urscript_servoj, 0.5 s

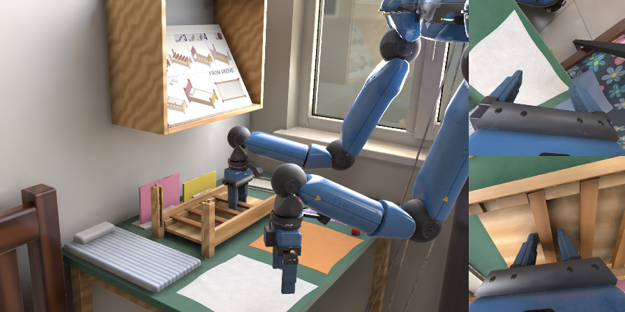R joints 11 17 87 0 -104 31, 530 -300 787, 0 0 -100, 66 75 0, 42. L joints 0 10 104 0 -115 0, 486 219 831, 0 0 -100, 0 100 0, 94. Torso joints 641. Base. Camera 706 1154 1399, -11 -95 -29, -99 10 2
servoj([0.1867, 0.2958, 1.5222, 0.0041, -1.8188, 0.5406]) # right
rq_move(140) # right
servoj([0.0080, 0.1827, 1.8211, -0.0001, -2.0038, -0.0080]) # left
rq_move(0) # left
set_torso([0.641])
set_base([0.000, 0.000, 0.0000])

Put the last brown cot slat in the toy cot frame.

servoj([0.1922, 0.2812, 1.6842, -0.0229, -1.9213, 0.5720]) # right
set_base([0.000, 0.000, 0.0001])
